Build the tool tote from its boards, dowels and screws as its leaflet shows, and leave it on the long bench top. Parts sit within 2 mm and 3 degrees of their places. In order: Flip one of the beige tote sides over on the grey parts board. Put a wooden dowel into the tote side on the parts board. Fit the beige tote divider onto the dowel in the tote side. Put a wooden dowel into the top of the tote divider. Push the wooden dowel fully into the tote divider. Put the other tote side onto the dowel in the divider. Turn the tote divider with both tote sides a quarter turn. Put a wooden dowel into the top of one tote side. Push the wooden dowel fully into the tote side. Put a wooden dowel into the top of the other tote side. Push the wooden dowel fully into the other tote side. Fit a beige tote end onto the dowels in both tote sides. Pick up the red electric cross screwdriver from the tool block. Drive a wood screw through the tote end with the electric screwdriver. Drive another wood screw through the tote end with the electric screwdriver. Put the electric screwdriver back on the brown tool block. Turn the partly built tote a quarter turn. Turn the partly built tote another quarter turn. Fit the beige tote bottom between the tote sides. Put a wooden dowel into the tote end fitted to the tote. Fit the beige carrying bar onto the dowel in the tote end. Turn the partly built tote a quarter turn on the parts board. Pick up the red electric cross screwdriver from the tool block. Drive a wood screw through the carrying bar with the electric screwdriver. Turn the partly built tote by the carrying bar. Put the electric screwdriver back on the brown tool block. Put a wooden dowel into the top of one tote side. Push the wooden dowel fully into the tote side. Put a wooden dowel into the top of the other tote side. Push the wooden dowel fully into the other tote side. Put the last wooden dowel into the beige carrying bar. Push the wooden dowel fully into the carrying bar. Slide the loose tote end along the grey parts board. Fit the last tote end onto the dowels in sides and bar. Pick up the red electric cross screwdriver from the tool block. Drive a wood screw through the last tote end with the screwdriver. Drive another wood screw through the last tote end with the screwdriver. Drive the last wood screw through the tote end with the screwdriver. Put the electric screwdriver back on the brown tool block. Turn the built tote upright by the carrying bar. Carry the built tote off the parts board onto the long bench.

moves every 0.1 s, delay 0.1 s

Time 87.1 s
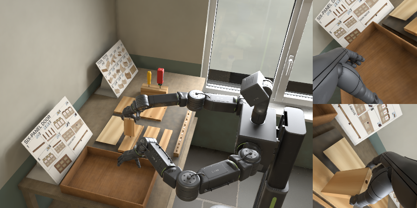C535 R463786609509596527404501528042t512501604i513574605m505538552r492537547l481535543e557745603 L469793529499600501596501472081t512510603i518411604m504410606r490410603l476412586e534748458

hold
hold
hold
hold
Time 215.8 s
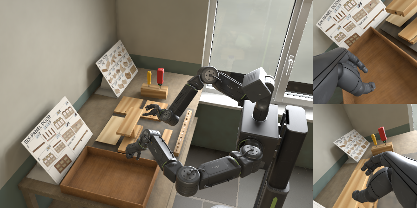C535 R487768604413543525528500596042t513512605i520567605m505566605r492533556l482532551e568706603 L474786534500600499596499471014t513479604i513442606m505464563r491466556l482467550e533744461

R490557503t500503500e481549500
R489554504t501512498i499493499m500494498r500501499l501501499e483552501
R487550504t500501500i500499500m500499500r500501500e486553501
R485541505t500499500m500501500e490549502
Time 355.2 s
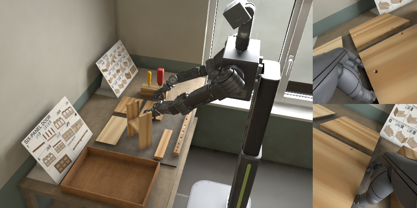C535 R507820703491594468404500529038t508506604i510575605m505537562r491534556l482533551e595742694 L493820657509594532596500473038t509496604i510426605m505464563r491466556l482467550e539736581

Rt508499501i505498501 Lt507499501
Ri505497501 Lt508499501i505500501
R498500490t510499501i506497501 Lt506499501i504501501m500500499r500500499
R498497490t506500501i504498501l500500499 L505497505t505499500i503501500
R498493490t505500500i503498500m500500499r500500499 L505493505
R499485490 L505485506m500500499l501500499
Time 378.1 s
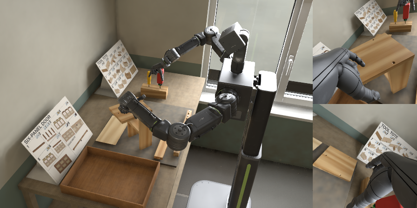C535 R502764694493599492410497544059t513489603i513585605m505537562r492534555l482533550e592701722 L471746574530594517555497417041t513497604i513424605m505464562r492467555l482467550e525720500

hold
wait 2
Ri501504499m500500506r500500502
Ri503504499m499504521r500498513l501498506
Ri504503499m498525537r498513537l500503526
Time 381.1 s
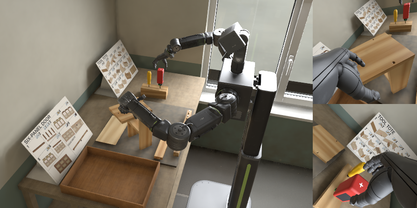C535 R511766730500600500403501524063t512502604i518577605m503577605r490577602l477578591e607707726 L471747574530594517555497417041t513497604i513424605m505464562r492467555l482467550e525720500

hold
R501503499
R501507499
R502515500
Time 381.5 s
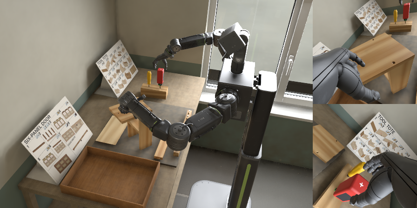C535 R511766730500600500403500524063t512502604i518577605m503577605r490577602l477578591e607707726 L471747574530594517555497417041t513497604i513424605m505464562r492467555l482467550e525720500

R502521501
R502526501
R502529501
R502529500501500501500
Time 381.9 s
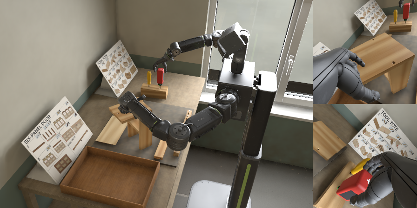C535 R511774731500600500403500524063t512502604i518577605m503577605r490577602l477578591e606709726 L471747574530594517555497417041t513497604i513424605m505464562r492467555l482467550e525720500

R502527500
R502521500
R501514500
R501507500
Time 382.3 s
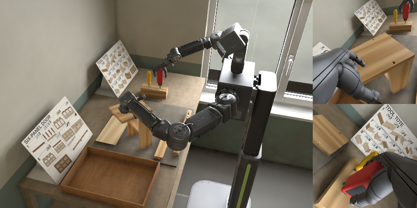C535 R511783731500600500403500524063t512502604i518577605m503577605r490577602l477578591e604712726 L471747574530594517555497417041t513497604i513424605m505464562r492467555l482467550e525720500

hold
hold
Rt500501500i500501500m500497500r500497500l500497501
Rm500491500r500492500l500492501
Rm500488500r500488500l500488501
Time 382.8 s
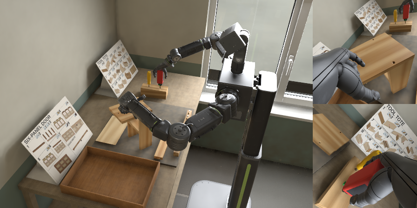C535 R511784731500600500403500524062t512502604i518577606m503576605r490576602l477577591e604712726 L471747574530594517555497417041t513497604i513424605m505464562r492467555l482467550e525720500

Rm500488500r500488500l500491499
Rm500488500r500488500l500495498
Rt501510500i500496500m500501500r500502500l499505499
Rt501512500i500495500r500505500
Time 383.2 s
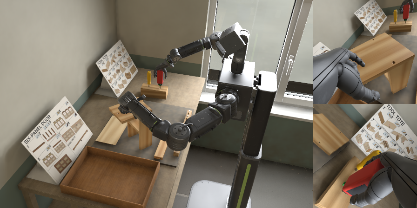C535 R511784731500600501403499524056t512502604i518577606m503564606r489564603l477564592e604712726 L471747574530594517555497417041t513497604i513424605m505464562r492467555l482467550e525720500

Rt500514500i500493500m500499499r500502499l500502500
Ri500493500m500492499r500498499l500497500
Rt499503500i500497500r500499500l500496500
Rt499503500i500498500m500492498r500499500
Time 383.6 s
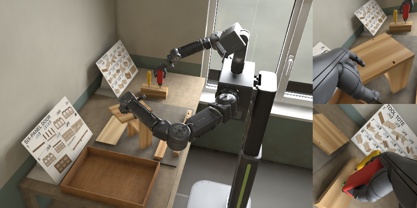C535 R511784731500600501403499524042t513514604i518571605m503566605r489567602l477567592e604712726 L471747574530594517555497417041t513497604i513424605m505464562r492467555l482467550e525720500

Rt499504500m501492498
hold
Rt500507499i500497500m501491498r500498500
hold
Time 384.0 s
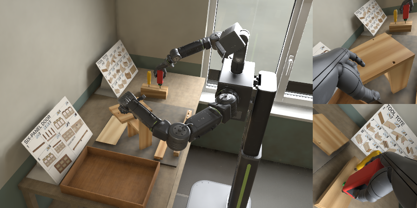C535 R511784731499600501403499524041t513513605i518570605m503565605r489566602l476565592e604712726 L471747574530594517555497417041t513497604i513424605m505464562r492467555l482467550e525720500

Rt500509499i500496500
R501497499t500510499m500490497r501498500
R501493499t500511498r501497500
R501484499t500512498m500489497
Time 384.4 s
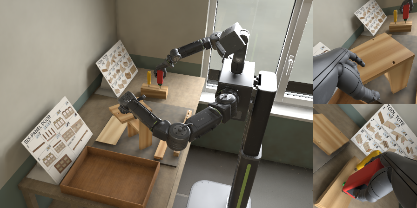C535 R511784731499600501403499524039t513514604i518567605m504565605r489566602l476565592e604712726 L471747574530594517555497417041t513497604i513424605m505464562r492467555l482467550e525720500

R501475499t500513498i500497500
R502467499t500515498r500496499
R502462498500501499500t500516497i500497500m500488497e504489500
R502461499e504489500
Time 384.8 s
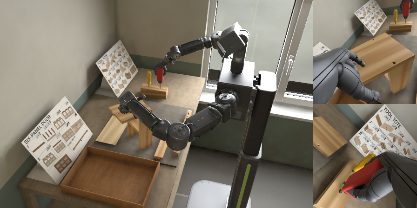C535 R511778731500600500403499524038t513514604i518566605m503564605r490565602l476565592e606711726 L471747574530594517555497417041t513497604i513424605m505464562r492467555l482467550e525720500

R501464499t500518496i500496499m501487496e503490500
R501472499e501491499
R501479498t500520495i500495499e499493499
R501487499t500522495r500496499e499496499
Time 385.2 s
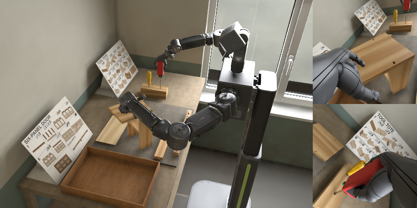C535 R511767731500600501403500525038t513515604i518565605m504564606r489565602l476565592e608708726 L471747574530594517555497417041t513497604i513424605m505464562r492467555l482467550e525719500

Rt500523494i499494499m500486495
hold
Rt501525493i500493499
hold
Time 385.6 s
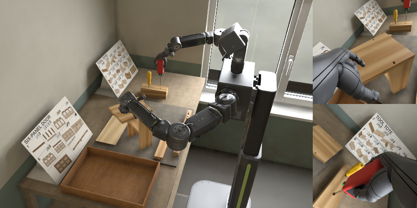C535 R511763731500600500403500525037t513515604i517565605m503564605r489565602l476565592e608707726 L471747574530594517555497417041t513497604i513424605m505464562r492467555l482467550e525720500

Rt501527492i500492499m500485495r501495499e498500500 Le499498501
R501495499e498496500 L501496499e499495501
R501487499t501529491i500491499m501484494e498489500 L501488499e499488501
R501477499e498481500 L502478499e499482502
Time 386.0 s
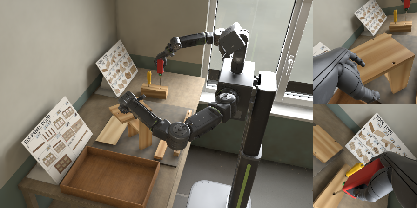C535 R511763731501600500403500525037t513515604i518565605m503564605r489565602l476565592e608707726 L470746574530594517555497417041t513497604i513424605m505464562r492467555l482467550e525719500

R502469499t501531490i500489499m501483494e499475500 L502471499e498475502
R502468499t501532489e499473500 L502470499e498474502
R502470499e498473500 L501472499e498474502
R501473499t501534488i499488498r500494499e497473500 L501474499e498475502
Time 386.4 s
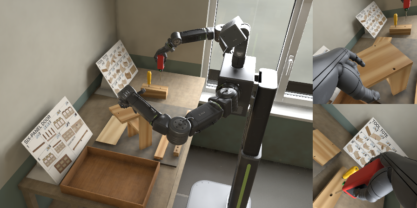C535 R511753731500600500403500525036t513516604i518565605m504564605r489565602l476565592e609699726 L471737574530594517555497417041t513497604i513424605m505464562r492467555l482467550e525712500

R501478499t502535487i499487498m500482494e497473500 L501479499e499475501
R501486499t502536486m500482493 L501487499
Rt502537485i500486497
hold
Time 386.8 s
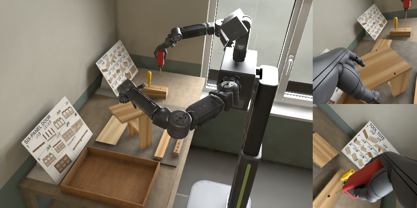C535 R511747731501600500403500524036t513516604i517565605m503564605r489564602l476565592e608691726 L471730574530594517555497417041t513497604i513424605m505464562r492467555l482467550e525704500

Rt502538484i500484497m501481493r501493499
Rt503539483
Rt503540482m501480492
Rt503541481i499483496
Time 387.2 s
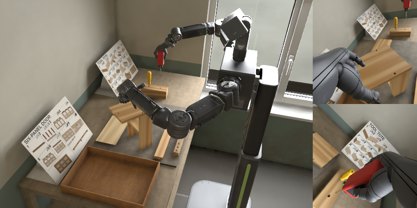C535 R511747731501600500403500525036t513516604i518564605m504564605r489564602l476565592e608691726 L470730574530594517555497417041t513497604i513424605m505464562r492467555l482467550e525703500

B493497500
Rt503542480i499481496m500479492r501492499 B482491500
Rt503543479 B474487500
Rt504544478i500480495r501492498 B478489500
